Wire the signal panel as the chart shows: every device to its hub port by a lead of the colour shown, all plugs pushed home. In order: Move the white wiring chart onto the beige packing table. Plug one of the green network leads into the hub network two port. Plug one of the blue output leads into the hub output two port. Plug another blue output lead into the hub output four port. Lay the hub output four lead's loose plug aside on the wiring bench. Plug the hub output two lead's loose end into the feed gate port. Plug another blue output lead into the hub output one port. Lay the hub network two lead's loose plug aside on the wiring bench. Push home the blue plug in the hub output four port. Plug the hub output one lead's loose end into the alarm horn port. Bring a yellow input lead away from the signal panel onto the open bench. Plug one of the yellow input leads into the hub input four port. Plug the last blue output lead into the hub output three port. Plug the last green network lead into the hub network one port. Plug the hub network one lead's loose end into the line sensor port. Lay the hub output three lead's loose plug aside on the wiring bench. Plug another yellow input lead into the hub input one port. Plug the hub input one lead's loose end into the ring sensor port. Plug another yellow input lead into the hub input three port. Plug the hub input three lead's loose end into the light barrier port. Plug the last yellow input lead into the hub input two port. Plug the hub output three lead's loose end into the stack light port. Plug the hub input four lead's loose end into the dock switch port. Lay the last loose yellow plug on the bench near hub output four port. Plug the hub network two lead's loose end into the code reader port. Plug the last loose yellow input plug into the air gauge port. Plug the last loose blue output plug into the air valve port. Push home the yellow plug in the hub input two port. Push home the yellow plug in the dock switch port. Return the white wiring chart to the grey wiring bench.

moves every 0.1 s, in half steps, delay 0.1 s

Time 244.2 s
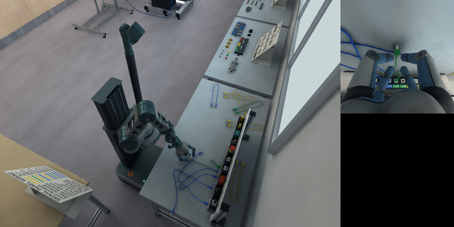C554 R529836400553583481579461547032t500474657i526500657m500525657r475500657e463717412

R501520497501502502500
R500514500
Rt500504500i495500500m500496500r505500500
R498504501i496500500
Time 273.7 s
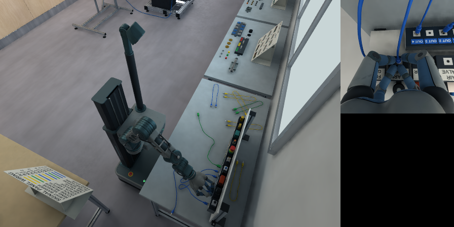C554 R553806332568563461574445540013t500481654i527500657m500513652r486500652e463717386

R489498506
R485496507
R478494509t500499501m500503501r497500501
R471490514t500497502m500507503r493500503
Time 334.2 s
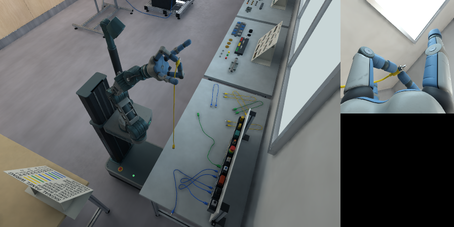C554 R507623401580447473446416506009t500487627i605500653m500514627r395500653e419714442

hold
hold
hold
hold
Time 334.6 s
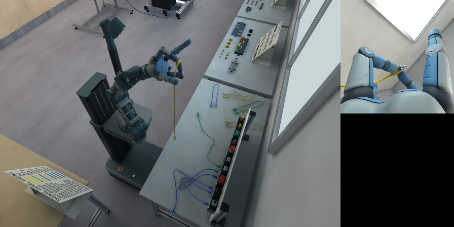C554 R507623401580447473446416506009t500487627i605500653m500514627r395500653e419714442

hold
hold
hold
hold
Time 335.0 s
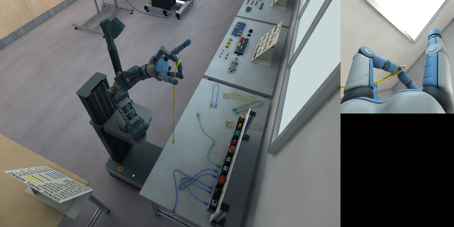C554 R507623401580447473446416506009t500487627i605500653m500514627r395500653e419714442

hold
hold
hold
hold
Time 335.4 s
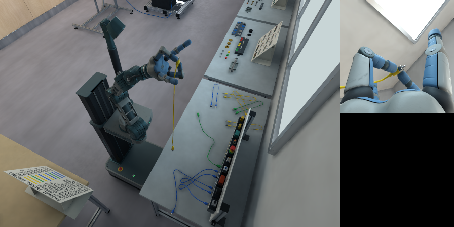C554 R507623401580447473446416506009t500487627i605500653m500514627r395500653e419714442

hold
hold
hold
hold
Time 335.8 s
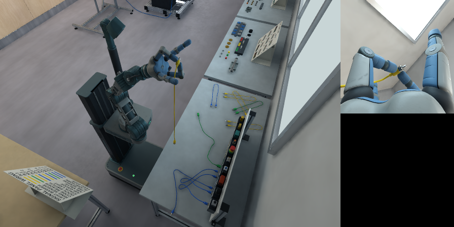C554 R507623401580447473446416506009t500487627i605500653m500514627r395500653e419714442

hold
hold
hold
hold
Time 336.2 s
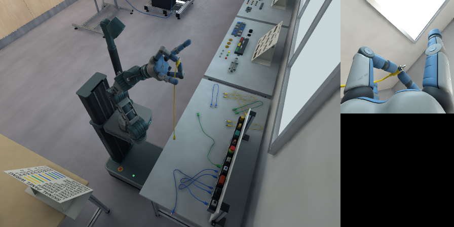C554 R507623401580447473446416506009t500487627i605500653m500514627r395500653e419714442

hold
hold
hold
hold
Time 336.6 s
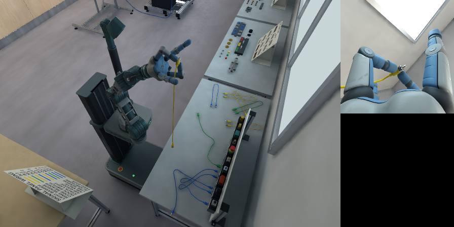C554 R507623401580447473446416506009t500487627i605500653m500514627r395500653e419714442

hold
hold
hold
hold
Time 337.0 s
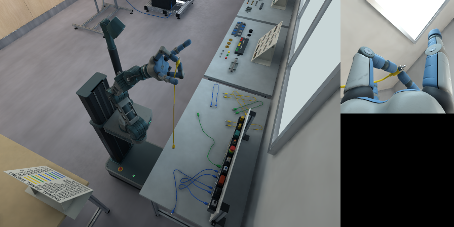C554 R507623401580447473446416506009t500487627i605500653m500514627r395500653e419714442

hold
hold
hold
hold
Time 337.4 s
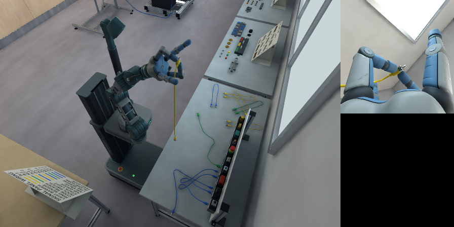C554 R507623401580447473446416506009t500487627i605500653m500514627r395500653e419714442

hold
hold
hold
hold
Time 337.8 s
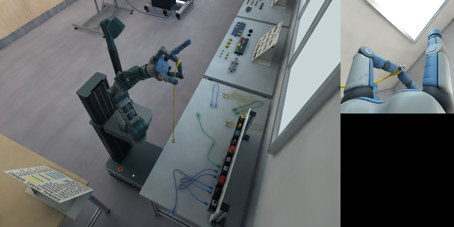C554 R507623401580447473446416506009t500487627i605500653m500514627r395500653e419714442

hold
hold
hold
R507512516509494503500
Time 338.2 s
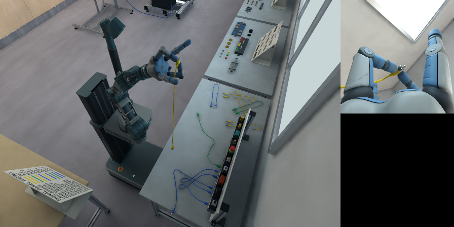C554 R507623401580447473446416506009t500487627i605500653m500514627r395500653e419714442

R516522535520488508500
R521530550525484511500
R522536554527482512500
R523538551530482513500
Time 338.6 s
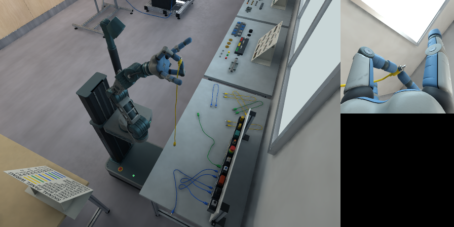C554 R510627407585454474450413492009t500487627i605500653m500514627r395500653e419716444

R524538553530482515500
R524540553530482515500
R521542552530482515500
R522542549530484515500
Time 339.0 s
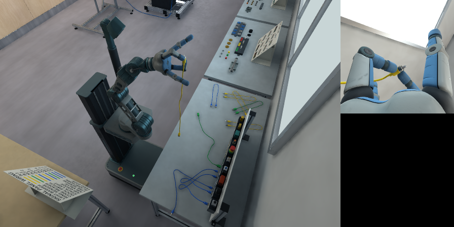C554 R515636419592468477462414467009t500487627i605500653m500514627r395500653e419717447

R522544549530486515500
R520546548533486517500
R520546548533486517500
R519546544531488517500
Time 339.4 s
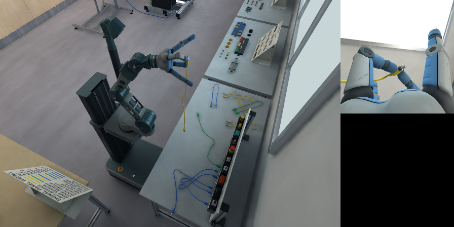C554 R520646430597483482476421444009t500487627i605500653m500514627r395500653e420718450

R521548546532490519500
R519548544532492519500
R519548544531492517500
R518550542533492517500
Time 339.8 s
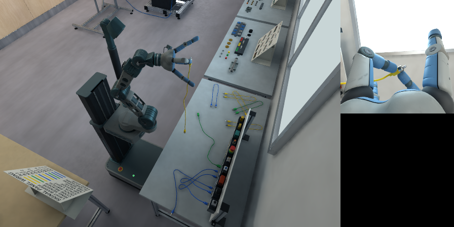C554 R524657440599500488490435425009t500487627i605500653m500514627r395500653e422718453

R518550542533492519500
R517548541532494519500
R517548541532494519500
R517552541532496519500
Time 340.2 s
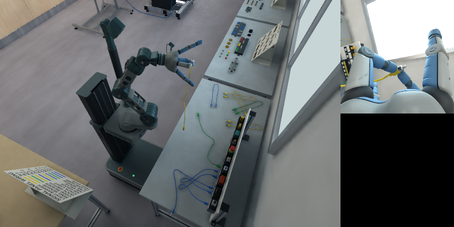C554 R528668449599514495502455411009t500487627i605500653m500514627r395500653e423718455

R517554539532498521500
R515558539530498522500
R515560539529500524500
R516568535528502527500
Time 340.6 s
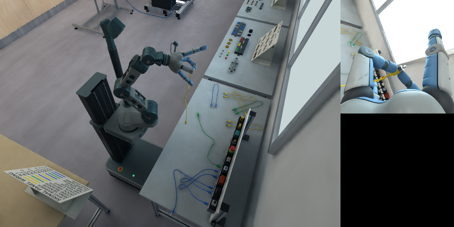C554 R532680458596529502509478403009t500487627i605500653m500514627r395500653e424717455

R516574535524504528500
R512580530518504530500
R510584524514506531500
R514586517510506530500
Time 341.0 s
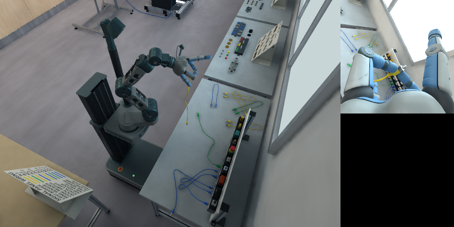C554 R535697465588547507509498400009t500487627i605500653m500514627r395500653e426716456

R520588510506506530500
R523586505504504530500
R523586501501504529500
R527588498501504529500
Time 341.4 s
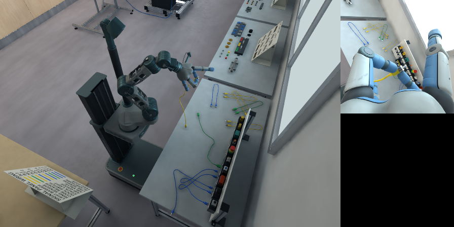C554 R538716468576565506504505400009t500487627i605500653m500514627r395500653e430714457

R527588498502504527500e536486495
R526586496504506526500
R523586494504508524500
R524588496504508524500
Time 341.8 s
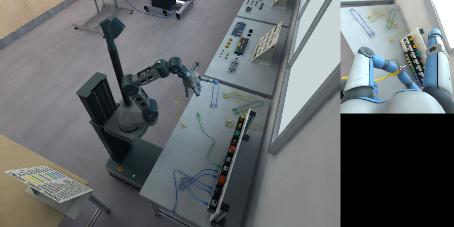C554 R543735468561579505499507400009t500487627i605500653m500514627r395500653e438711456

R526588496505510522500
R527586493504512520500
R527586493504512520500
R527586493504514520500
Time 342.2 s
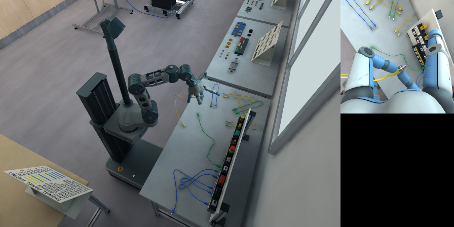C554 R549755466547588503490509401009t500487627i605500653m500514627r395500653e447709455

R527588491504516520500
R528586489506518517500
R528586489506520519500
R525580486506524519500
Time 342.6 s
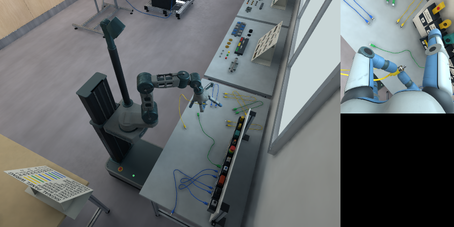C554 R554774465534594502477510403009t500487627i605500653m500514627r395500653e460708456

R521574481504528520500
R513562470504532518500
R507550462506532517500
R500542454505534515500
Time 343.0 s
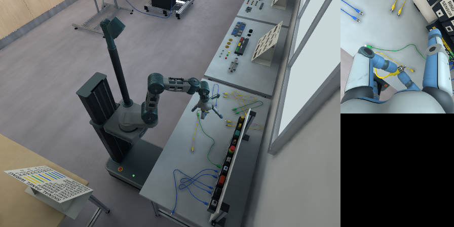C554 R558790460519598500457508410009t500487627i605500653m500514627r395500653e475710456

R496538449504534513500
R493538446502534512500
R490540444502534512500
R490544444503536510500
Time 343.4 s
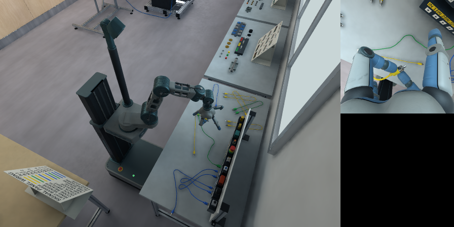C554 R558799450509600499434505425009t500487627i605500653m500514627r395500653e483712453

R490550444502536506500
R488556445501536504500
R487558447501538504500
R486562446501538504500
